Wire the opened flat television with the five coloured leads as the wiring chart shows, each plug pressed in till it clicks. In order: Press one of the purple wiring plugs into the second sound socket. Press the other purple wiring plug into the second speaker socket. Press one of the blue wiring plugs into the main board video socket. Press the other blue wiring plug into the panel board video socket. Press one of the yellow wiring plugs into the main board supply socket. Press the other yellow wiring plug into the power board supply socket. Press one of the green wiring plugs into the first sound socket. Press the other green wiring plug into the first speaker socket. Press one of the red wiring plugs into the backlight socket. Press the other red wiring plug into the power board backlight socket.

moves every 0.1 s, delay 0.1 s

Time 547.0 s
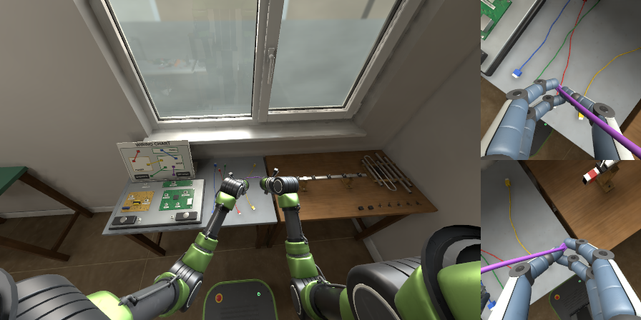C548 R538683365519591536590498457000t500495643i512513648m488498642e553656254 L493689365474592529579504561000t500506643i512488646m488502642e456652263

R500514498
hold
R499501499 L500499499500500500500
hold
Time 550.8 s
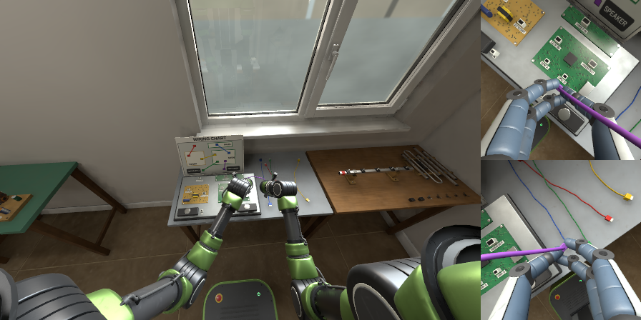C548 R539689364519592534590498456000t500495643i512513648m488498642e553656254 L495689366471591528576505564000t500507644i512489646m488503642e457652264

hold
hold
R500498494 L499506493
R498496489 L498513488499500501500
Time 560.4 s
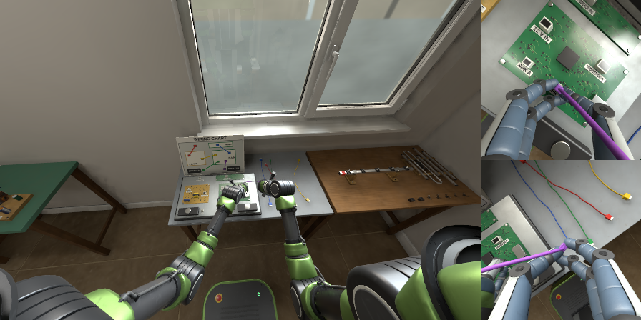C548 R537686365520592535589497455000t500495643i512513648m488498642e553656255 L493711373482593531578495562000t500505642i512488647m488503641e455652266

L501514498
hold
hold
hold
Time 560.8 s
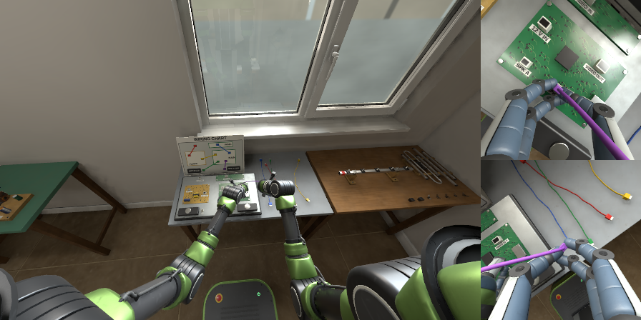C548 R537686365520592535589497455000t500495643i512513648m488498642e553656255 L494712373482593531578494562000t500503640i512486648m488503641e456652267

Lt500480489
hold
hold
hold
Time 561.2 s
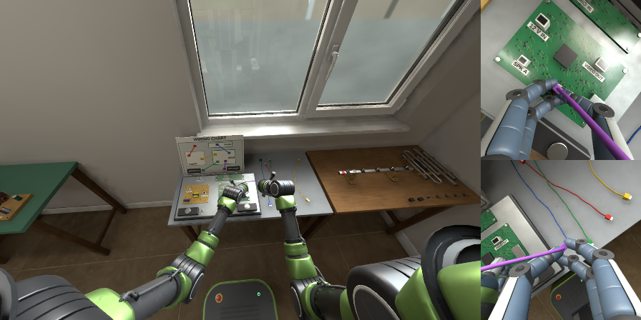C548 R536686365520592535589497455000t500495643i512513648m488498642e553656255 L494712373482593531578495562000t500502640i512487648m488503641e455652267

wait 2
L496507496
L496504496
L496500497
L497497497
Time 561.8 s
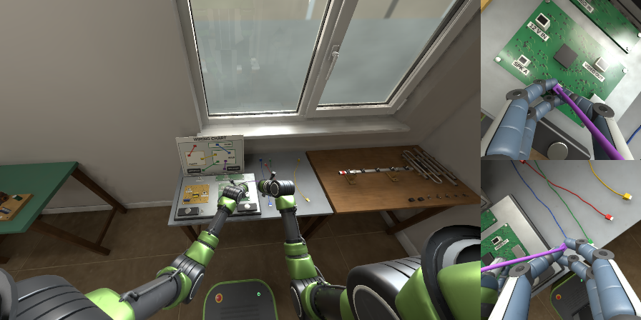C548 R536686365520592535589497455000t500495643i512513648m488498642e552656255 L494711373482593531578495562000t500503640i512487648m488503641e455652266

L497494497
L497491498
hold
L500494500
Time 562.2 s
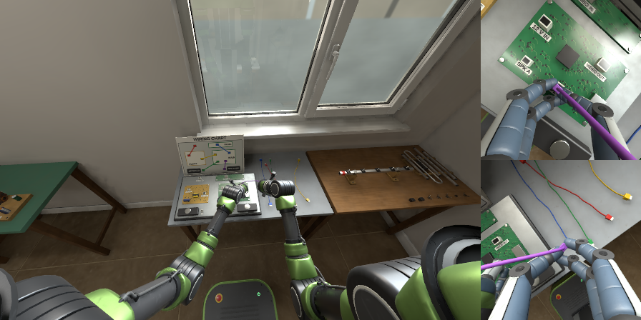C548 R537686364520592535589497455000t500495643i512513648m488498642e553656254 L493710372482594530578495562000t500502640i512486648m488503641e455652265

hold
hold
L500499499
hold
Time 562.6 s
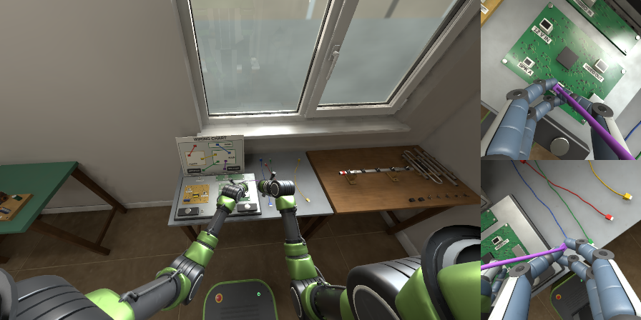C548 R537686364520592535589497455000t500495643i512513648m488498642e553656254 L494709372482594530578495562000t500502640i512486648m488503641e455652265

L499499499500499500500
L500499499500499502500
L501499499500498505500
L501500499500498507500
L501500499499498508500
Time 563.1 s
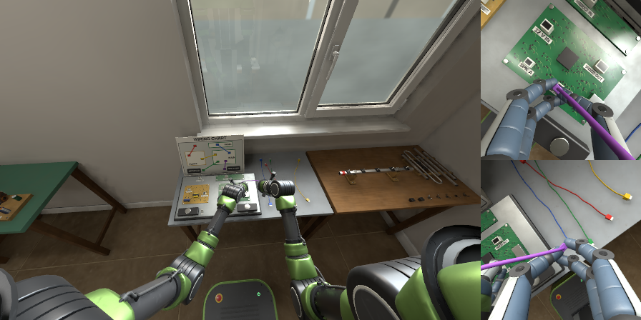C548 R537686364520592535589497455000t500495643i512513648m488498642e553656254 L494709372480593529578497563000t500502640i512486648m488503641e456652266

L501500499499498509500
L501499499499498509500
L501499499500498509500
L501499500500498509500
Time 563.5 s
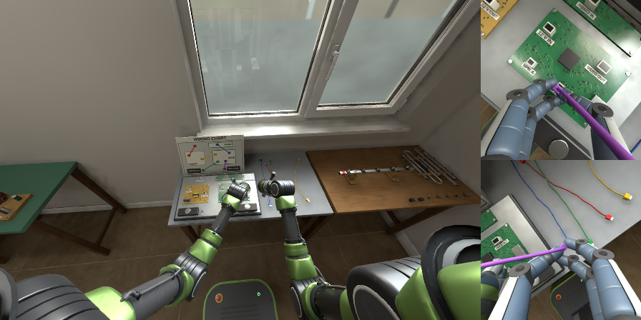C548 R537686364520592535589497455000t500495643i512513648m488498642e553656254 L494709372470591528576505565000t500502640i512486648m488503641e458651268

L500500499500498509500
L501500499500498508500
L501500500
L502501500500499503500
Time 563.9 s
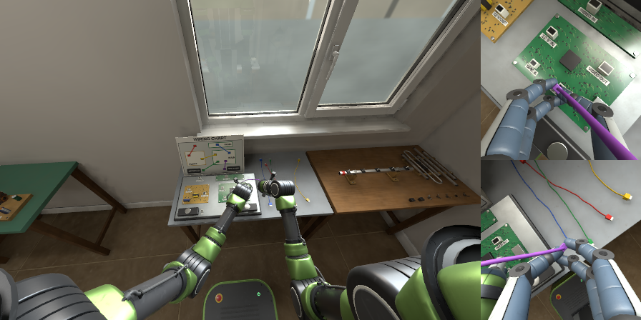C548 R537686364520592535589497455000t500495643i512513648m488498642e553656254 L494709372462588527574512566000t500502640i512486648m488503641e460650270

L501502500
L500501501
L498501501
L497501500
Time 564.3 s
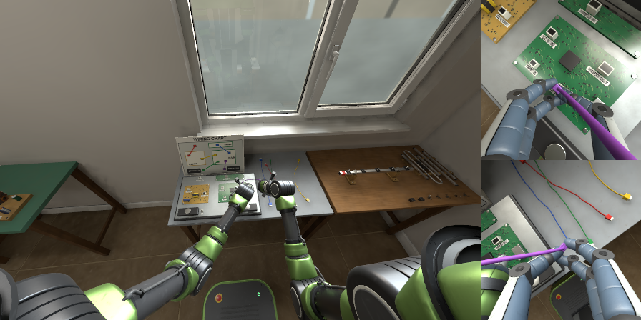C548 R537686364520592535589497455000t500495643i512513648m488498642e553656254 L494710372459587527573514567000t500502640i512486648m488503641e462649271

L496501498
L497501496
L498500495
L500501495
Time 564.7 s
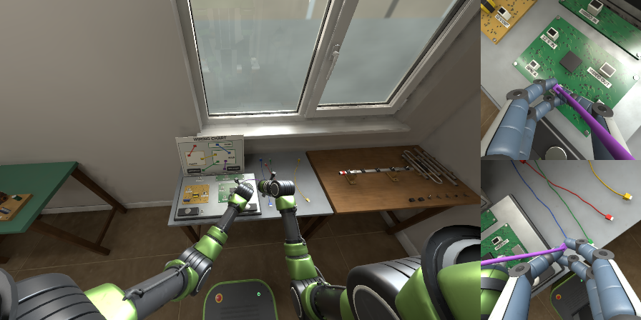C548 R537686364520592535589497455000t500495643i512513648m488498642e553656254 L493710372459587527573514567000t500502640i512486648m488503641e461649270

L502501496
L504501498
L504500500
L503500502
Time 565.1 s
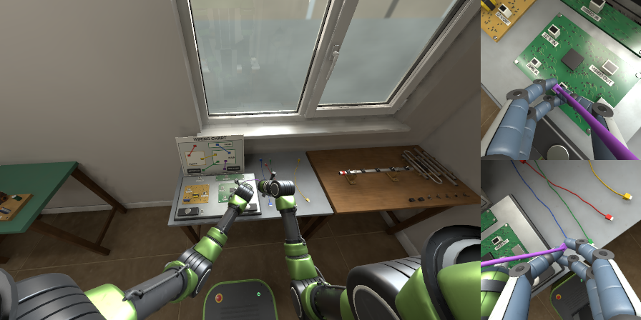C548 R537686364520592535589497455000t500495643i512513648m488498642e553656254 L494711371459587527573514567000t500502640i512486648m488503641e461650270

L501500503
L499501503
L497500502
L495500501
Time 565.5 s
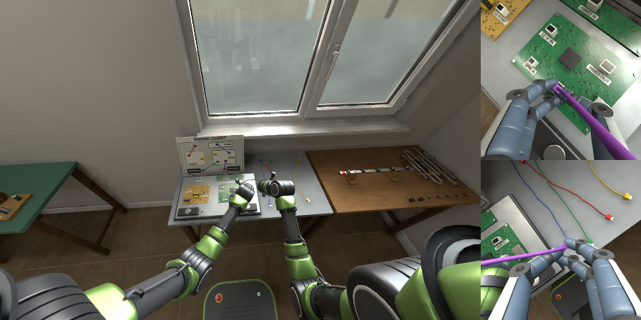C548 R537686364520592535589497455000t500495643i512513648m488498642e553656254 L494711372459587527573514567000t500502640i512486648m488503641e462649271

L495501499
L495502497
L496502495
L498503495
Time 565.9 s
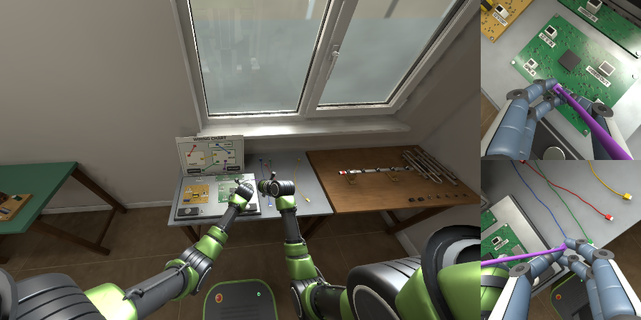C548 R536686364520592535589497455000t500495643i512513648m488498642e552656254 L494711373460587527573513567000t500502640i512486648m488503641e461649271

L499503495
L500504496
L500504498
L499504499
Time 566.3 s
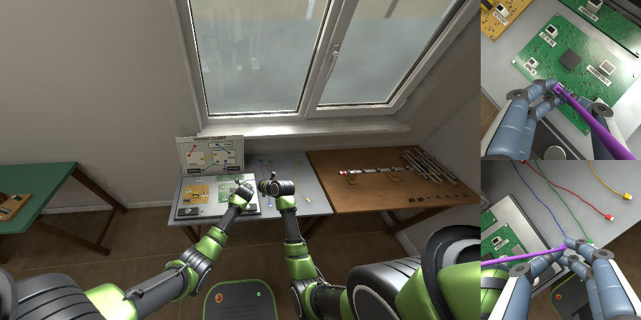C548 R537686364520592535589497455000t500495643i512513648m488498642e553656254 L494711372460587527573513567000t500502640i512486648m488503641e461649271

hold
L497503499
hold
hold
L496504499
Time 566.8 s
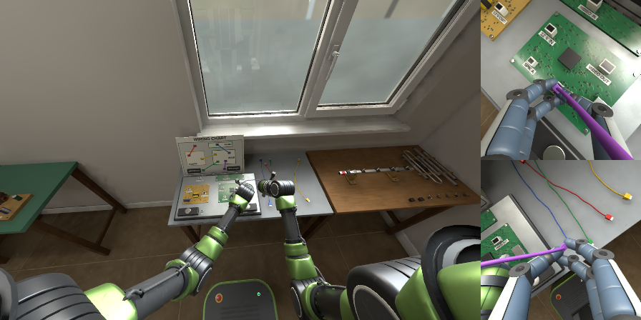C548 R536686364520592535589497455000t500495643i512513648m488498642e552656254 L494711372460587527573513567000t500502640i512486648m488503641e461649271

L495506499
L495508499
L494509499
L494511499i500529484
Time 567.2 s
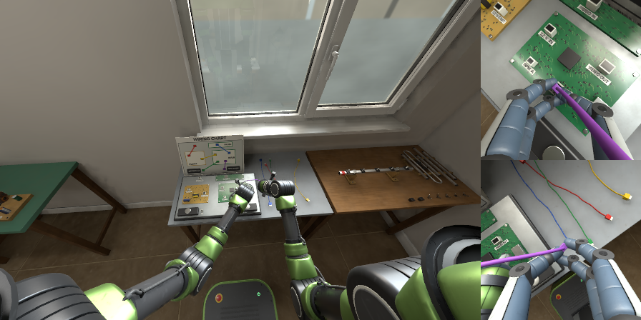C548 R536686365520592535589497455000t500495643i512513648m488498642e552656255 L494711373460587528574513566000t500501639i512486648m488503641e461649271

L494512498
hold
hold
hold
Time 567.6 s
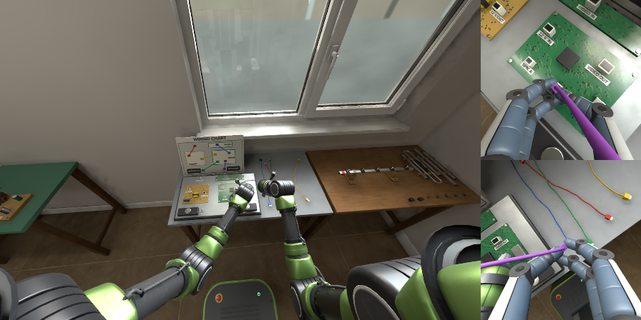C548 R536687365520592535589497455000t500495643i512513648m488498642e552656255 L494712374460587528574513567000t500500638i512486648m488503641e461649272

hold
L493510498
hold
hold
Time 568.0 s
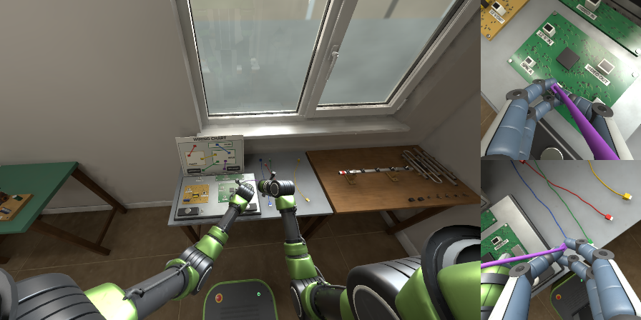C548 R536686365520592535589497455000t500495643i512513648m488498642e552656255 L494712374460587528574513566000t500499638i512486648m488503641e461649272

L493510498
hold
hold
L493511498499494500500
L493512499499490500500
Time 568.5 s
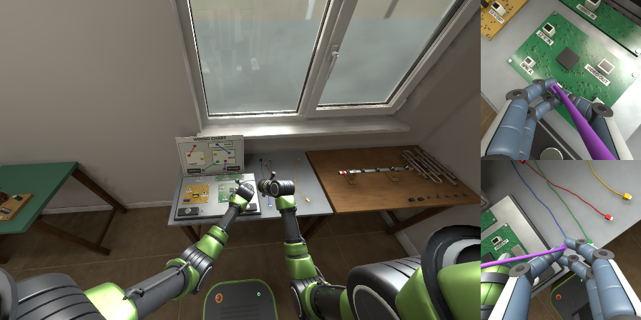C548 R536686365520592535589497455000t500495643i512513648m488498642e552656255 L494712374460587528574513567000t500499638i512486648m488503641e461649272

L493513499499490500500
Lt500484492i500530485
L493512497499503501500
L492512496498511501500
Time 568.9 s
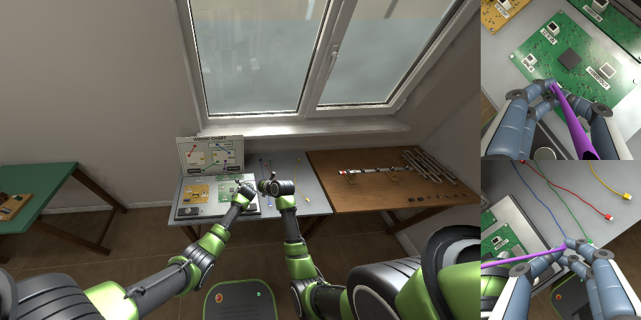C547 R536686365520592535589497455000t500495643i512513648m488498642e552656255 L495712374458587525568512572000t500498637i512485648m488503641e463648274

L492512495498515500500
L491512495498515500500
L492512496499511500500
L492512496499505500500
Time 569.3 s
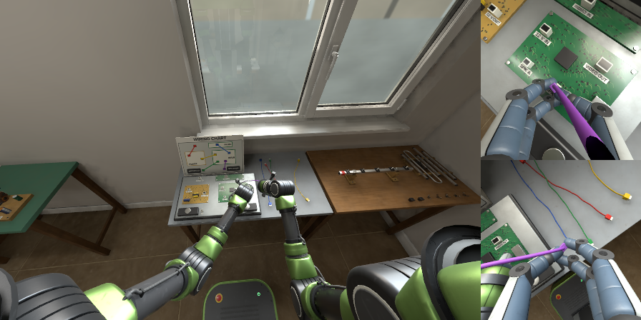C547 R536686365520592535589497455000t500495643i512513648m488498642e552656255 L495712374461587530577513562000t500499638i512485648m488503641e461649272

L492512497499497500500
L493512498498491500500
L493512498498491500500
hold
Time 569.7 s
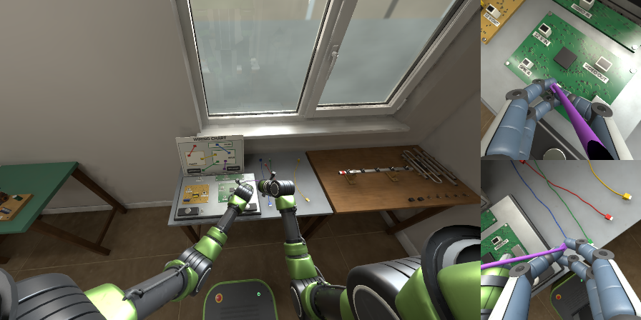C547 R536686365520592535589497455000t500495643i512513648m488498642e552656255 L495712374461587529575512565000t500499638i512485648m488503641e461649272

hold
hold
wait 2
L492510497
L492508497498499501500
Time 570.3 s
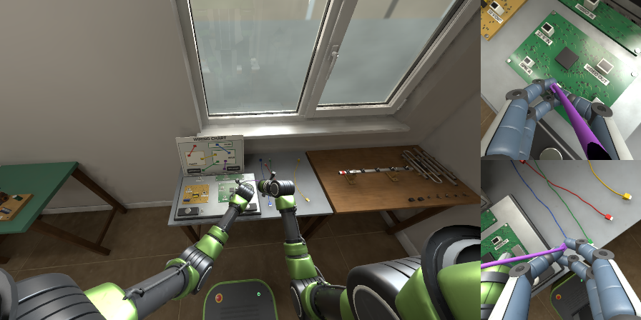C547 R536686365520592535589497455000t500495643i512513648m488498642e552656255 L495712374460587528574512566000t500499638i512485648m488503641e461649272

L492505498
L492503498
L492501498
L492499498
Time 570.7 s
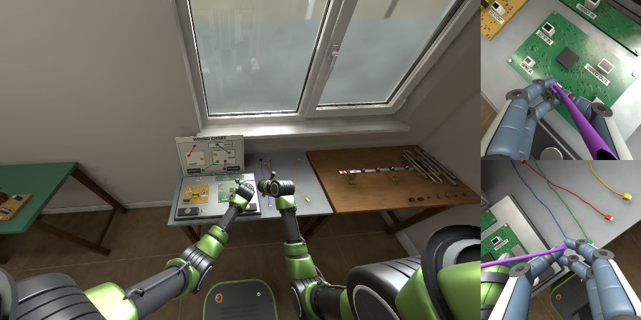C548 R536686365520592535589497455000t500495643i512513648m488498642e552656255 L494712373460587527574513566000t500499638i512485648m488503641e461649272

L493498499
L494497499t500482490i500529485
L495498499
hold
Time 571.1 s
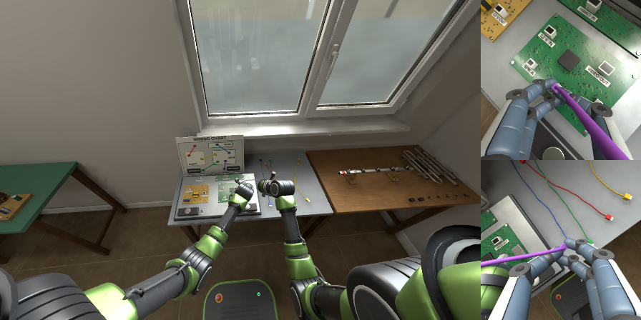C548 R536686364520592535589497455000t500495643i512513648m488498642e552656254 L493711373459587526573514567000t500500639i512485649m488504641e461649271

hold
hold
L499497499
L499495499t500482488
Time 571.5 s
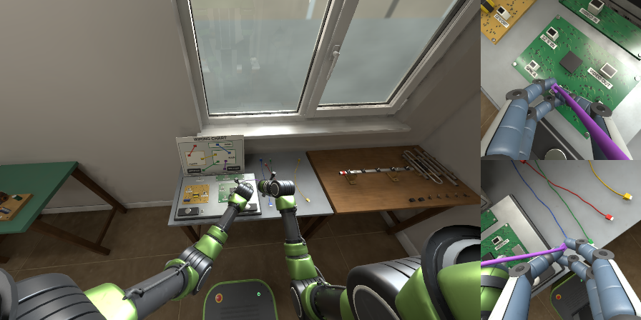C548 R537686364520592535589497455000t500495643i512513648m488498642e553656254 L493711373459587526573514567000t500500640i512485649m488504641e461649271

hold
hold
hold
L500499499
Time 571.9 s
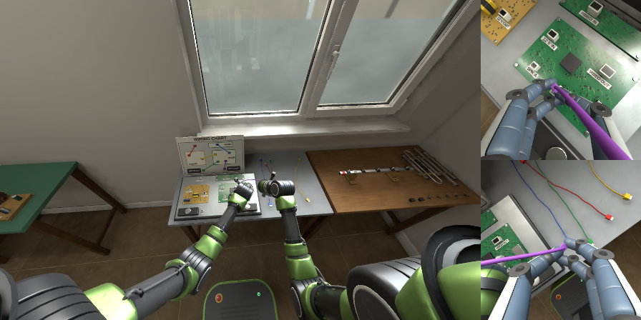C548 R537686364520592535589497455000t500495643i512513648m488498642e553656254 L493710373459587526573514567000t500499639i512485649m488504641e461649271

hold
L500499499
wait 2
R507497502501499499500 L500495499
R515494506501499497500 L500490500501499499500
R527489510502498495500 L501484500
R535485513502498493500 L501480501
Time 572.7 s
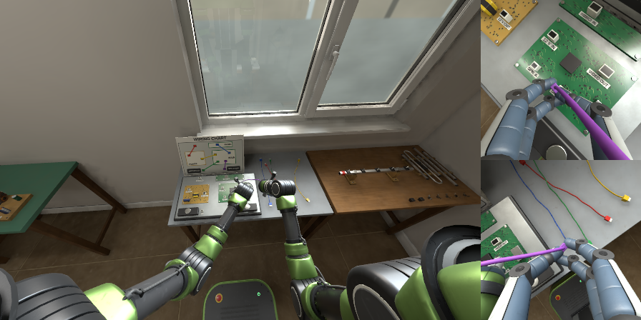C548 R539686365521591535590496456000t500495643i512513648m488498642e553656255 L493708373459587526573514567000t500499639i512485649m488504641e461649271

R540482515502497492500 L502478500
R542478516502496491500 L502478498
R539474516502495491500 L503481497
R535469516502495490500 L506484496500501501500
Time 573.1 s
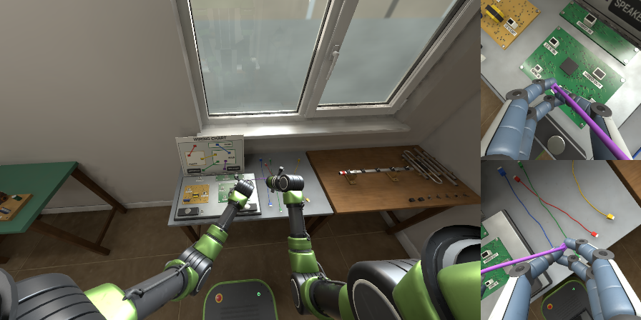C548 R550681369526589538590491458000t500495643i512513648m488498642e553656259 L494702373460588527573513567000t500499639i512485649m488504641e461649271

R524462515502496489500 L514488499499505501500
R514456513502497487500 L523490504499510501500t500483489i500531484m500511493
R505452510503499484500 L532492510499514500500
R500451508504501482500 L539493515500517500500
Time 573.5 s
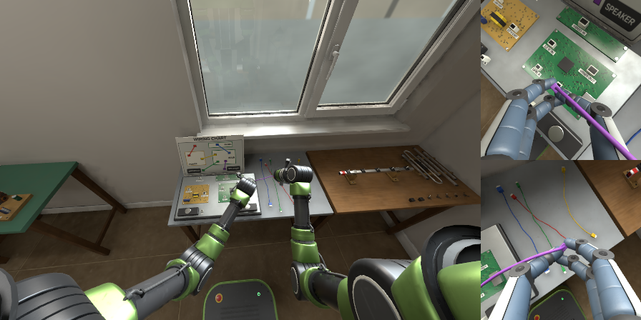C548 R559669375536584542591480463000t500495643i512513648m488498642e554654268 L499698373460587528577514563000t500499639i512485649m488504641e464648273

R495450506505503481500 L543494517500519500500
R491452503505504482500 L546494519501520500500
R484453502505503483500 L546497518501520499500
R478456501504503484500 L545501517501519499500
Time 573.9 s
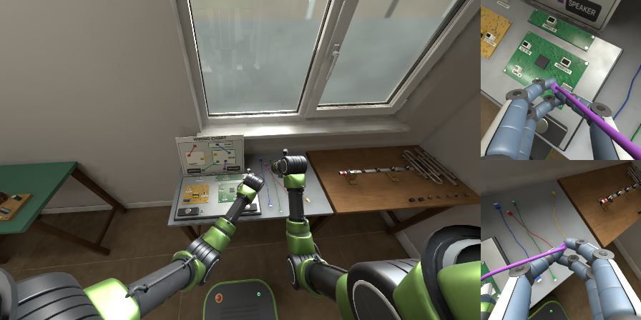C548 R559654377552573544584465459000t500495643i512513648m488498642e551653273 L512696379466587536587515546000t500499639i512485649m488504641e469643279

R473460501504502487500 L540505515500517499500
R471466500504502489500 L534508513500515499500
R473472499503501492500 L526508509500511499500
R477479498503501494500 L519507506500509499500
